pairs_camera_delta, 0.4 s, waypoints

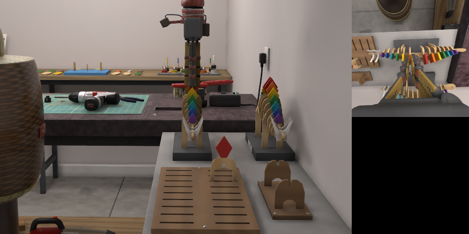R 48 -107 1508, 0 98 20, 1 -20 98, 5. Camera 382, 0 -98 -19

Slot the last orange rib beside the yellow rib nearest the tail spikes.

position x=+0 y=+5 z=+1 grip=+10
